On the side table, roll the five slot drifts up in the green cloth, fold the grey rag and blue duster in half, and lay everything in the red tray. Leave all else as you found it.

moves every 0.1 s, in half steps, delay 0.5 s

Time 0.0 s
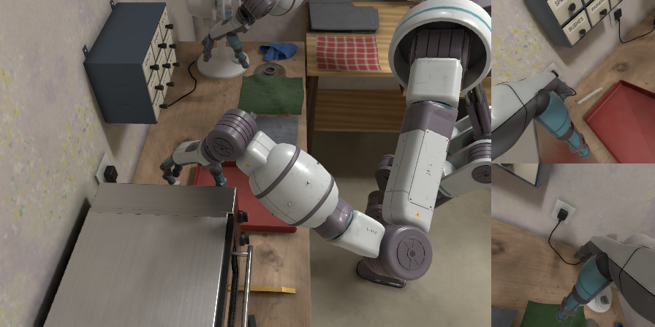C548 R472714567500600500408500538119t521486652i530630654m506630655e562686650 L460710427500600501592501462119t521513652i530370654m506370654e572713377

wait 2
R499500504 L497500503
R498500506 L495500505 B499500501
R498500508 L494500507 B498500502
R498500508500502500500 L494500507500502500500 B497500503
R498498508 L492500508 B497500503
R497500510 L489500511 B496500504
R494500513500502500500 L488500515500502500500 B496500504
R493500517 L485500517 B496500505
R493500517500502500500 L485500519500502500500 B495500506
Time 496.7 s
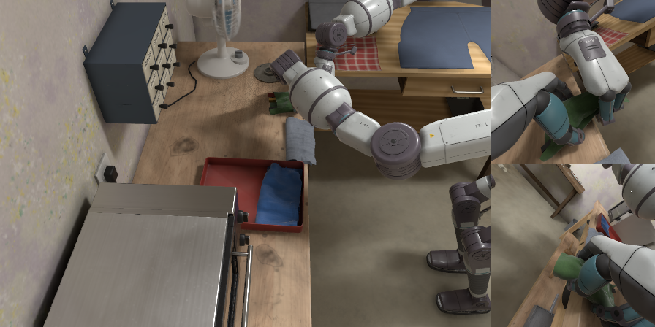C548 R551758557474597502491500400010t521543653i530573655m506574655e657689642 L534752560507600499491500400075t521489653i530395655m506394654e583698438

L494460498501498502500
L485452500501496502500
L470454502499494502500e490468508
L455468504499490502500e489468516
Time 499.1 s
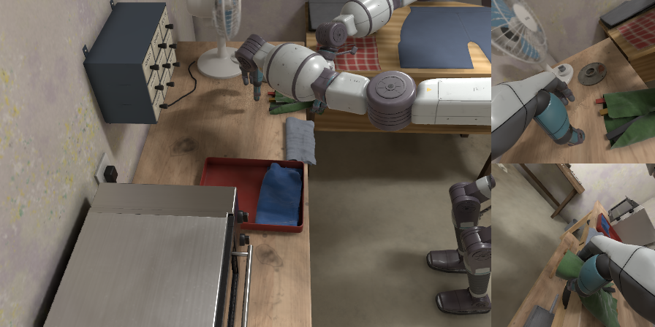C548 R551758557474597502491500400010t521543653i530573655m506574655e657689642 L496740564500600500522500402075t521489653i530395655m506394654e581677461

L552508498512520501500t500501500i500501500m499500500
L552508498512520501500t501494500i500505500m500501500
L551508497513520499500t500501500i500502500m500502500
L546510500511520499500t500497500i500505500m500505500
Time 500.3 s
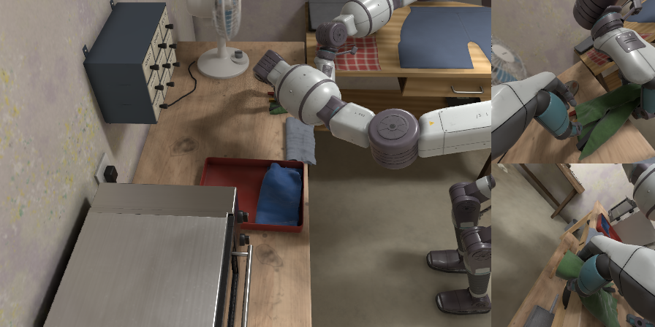C548 R551758557474597502491500400010t521543653i530573655m506574655e657689642 L518743564501598518492518402037t522470653i529414654m506410654e580689439

L501514498
L502518499
L500514500
L500508500
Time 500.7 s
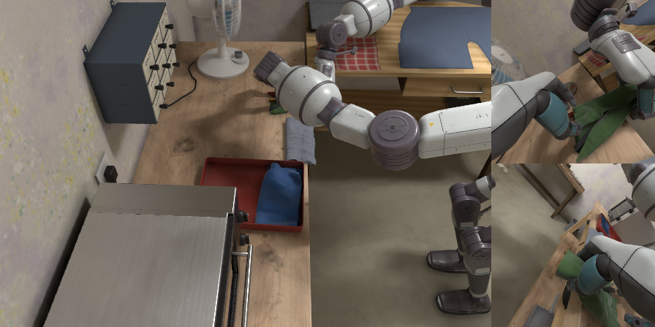C548 R551758557474597502491500400010t521543653i530573655m506574655e657689642 L518744564501598518492518402041t521472653i529412654m506412654e580689439

hold
hold
hold
L498502499
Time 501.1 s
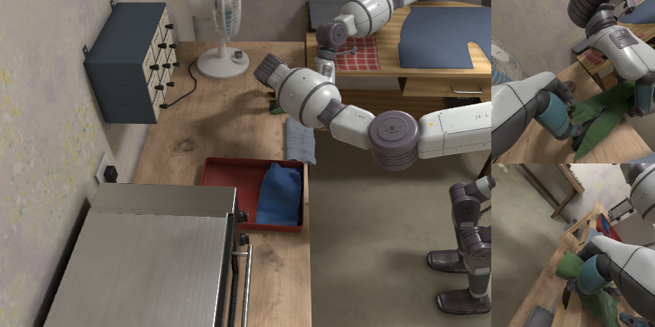C548 R551758557474597502491500400010t521543653i530573655m506574655e657689642 L519747564502599517491517402041t521473653i529411654m506412654e581691440

L498506499
L498508499
L500508500
L500508500
L500508500
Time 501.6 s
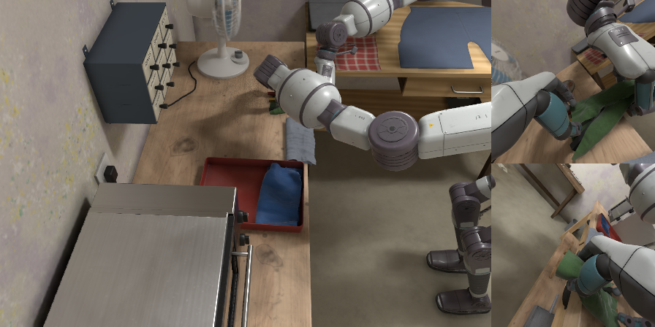C548 R551758557474597502491500400010t521543653i530573655m506574655e657689642 L519747564502599517491517402041t521473653i529411654m506412654e581691440

L501508498
L501508498t501500501
L500508500
L500508500
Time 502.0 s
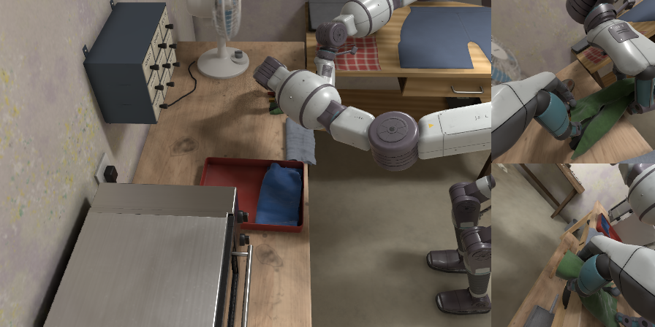C548 R551758557474597502491500400010t521543653i530573655m506574655e657689642 L519749564502599517491517402041t521472653i529411654m506412654e581692441

L500508500
L500506500
L500504500
hold
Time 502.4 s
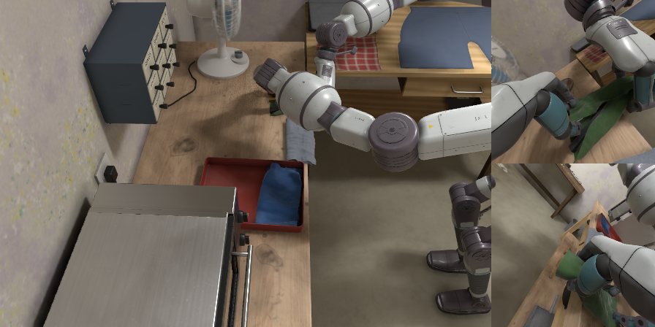C548 R551758557474597502491500400010t521543653i530573655m506574655e657689642 L518750563502599517491517402040t521472653i529411654m506412654e581693441

L500502500t500501500
Li501500501
hold
L500502500500498500500t500496499i500502500m500503500
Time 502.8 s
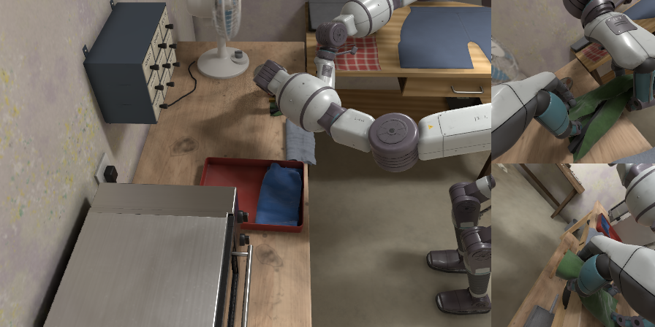C548 R551758557474597502491500400010t521543653i530573655m506574655e657689642 L519751564502599517491517402040t522472654i529412654m506412654e582693441

L501504498502498501500t500494500i500505500m500504501
L501502496i500506500m500504500
L500502492502500501500t500496500m500505500
L500502492t500496500i500506500m500506500
L500502494502500501500t500496500i500506500
L499500496t500496500i500506500m500505500
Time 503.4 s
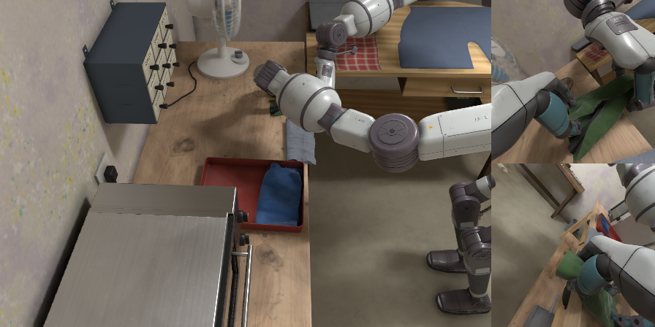C548 R551758557474597502491500400010t521543653i530573655m506574655e657689642 L519751564502598518492518402036t522469653i530413655m506414654e582694440

L500500494502500501500t500496500i500507500m500506500
L498502491t499495500i500507500
L498504491502500501500t499501500i500508499m500506500
L500504492i500504499m500506500
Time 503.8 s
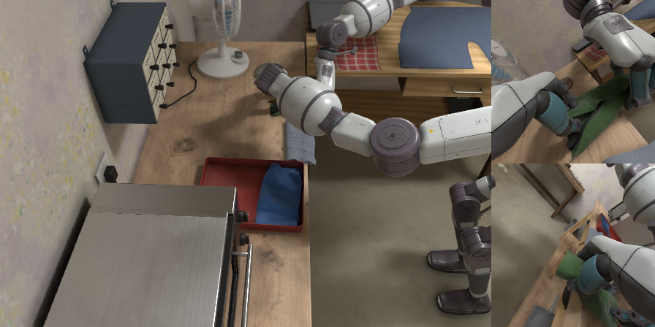C548 R551758557474597502491500400010t521543653i530573655m506574655e657689642 L519752562501598519492519402024t522464653i530420655m506421655e582695438

Rm499499499 L500504492502500499500m500506499
L498506491t500492498i500507498m500502498
L498504493t501483495i499512496m500504497
L500504494500500500500t502475492i499517494m500506496
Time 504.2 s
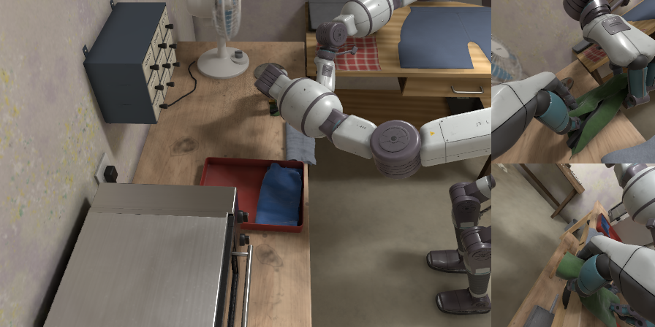C548 R551758557474597502491500400010t521543653i530573655m506574655e657689642 L518751561501598521492521403017t522462654i530423656m506427655e582696436

Lt502475492i499517494m501508496
Rm501499500 Lm501509496
hold
hold
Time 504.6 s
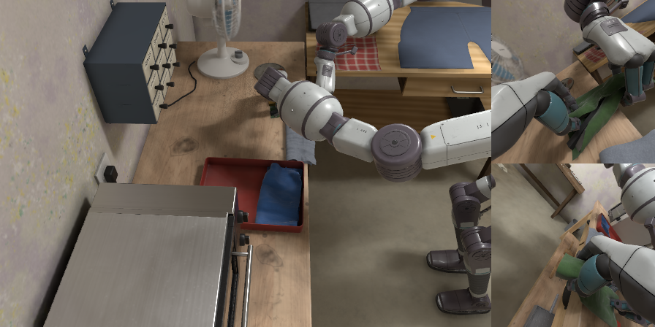C548 R551758557474597502491500400010t521543653i530573655m505573654e657689642 L518751559501597522492522403014t522462653i530427655m506428655e582697435

Li500518493
hold
hold
hold
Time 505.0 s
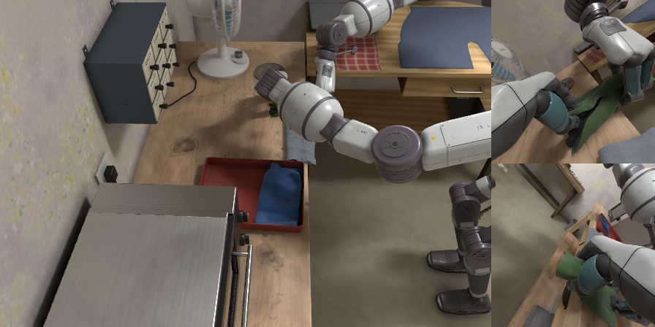C548 R551758557474597502491500400010t521543653i530573655m506573654e657689642 L518751559501597523492523403011t521457652i529427656m506425656e583697434

Rm499500500
hold
L499504498
hold
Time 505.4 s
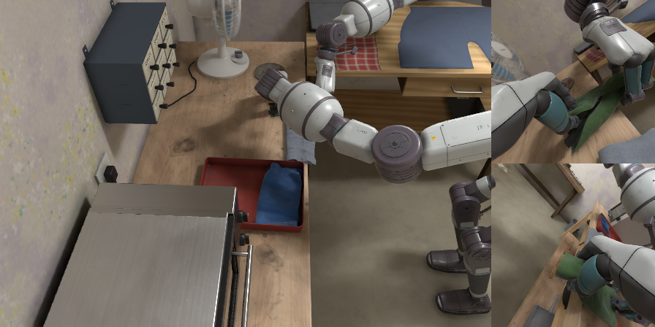C548 R551758557474597502491500400010t521543653i530573655m506573654e657689642 L518751559501597523492523403011t520457652i530427655m506425656e583697434

L500500500500500500500
Rm501500500
hold
Lt503485495i499514495
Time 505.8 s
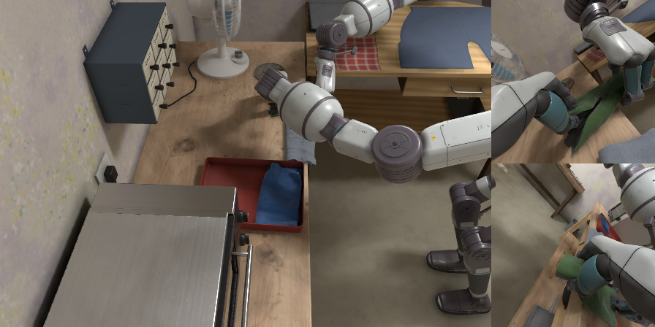C548 R551758557474597502491500400010t521543653i530573655m505573654e657689642 L518751559501597523492523403011t520457652i530427655m506425656e582697434

L499510502t502493498i499508497m500502499
Lt501497499i499506498m500499501
Lt501501501i500503499m500498502
Lt501503502i500501500m500497502
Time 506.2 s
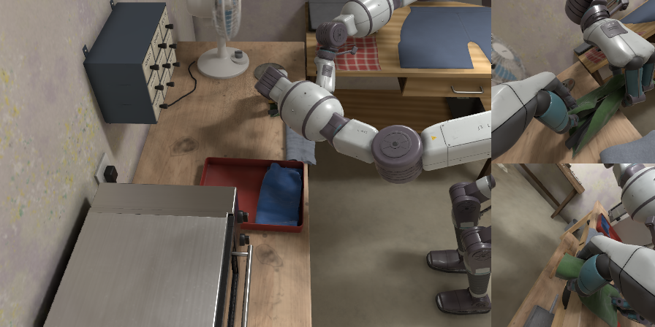C548 R551758557474597502491500400010t521543653i530573655m506573654e657689642 L518750559501597523492523403000t521450650i530433653m506433653e582696434

Lt501504501i500499500m500497501
L500508500499502498500t501506501i500495501m499494501
Rm499500500 L500508500499504498500t500507501i500491501m499492501
Lt500507502i500490502m500492501
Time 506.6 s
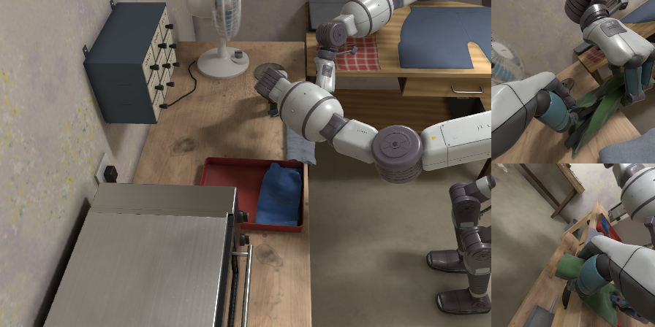C548 R551758557474597502491500400010t521543653i530573655m506573654e657689642 L518750559501597523492523403000t521450650i530433653m506434653e582697434

L501504504494500500500t500504501i500491501m500493501
L502500507487500501500i500493501
L504498509483500502500i500494501
L502496509483500502500
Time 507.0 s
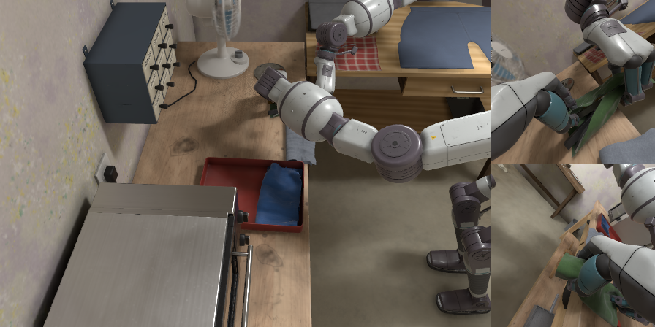C548 R551758557474597502491500400010t521543653i530573655m506573654e657689642 L518751559502597523491523403007t522457652i530431653m506428654e582697435

Rm501500500 L501496504487500501500
Li500501500
Lm500501500
Li500502500
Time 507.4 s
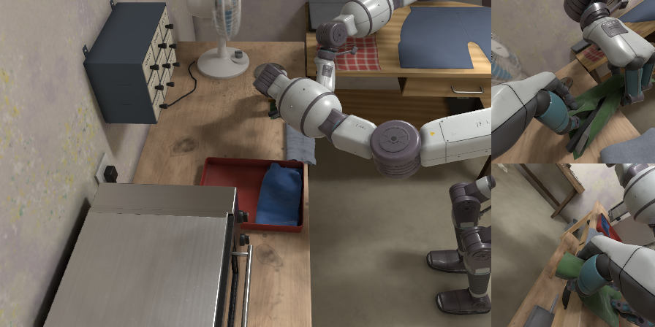C548 R551758557474597502491500400010t521543653i530573655m505573654e657689642 L519750560502599516491516402018t522460653i530422655m506422654e581693438

hold
L499498502499500502500t500497500i500505500m500504500
L499496502t500496500i500507500m500505500
Li500507499m500505500
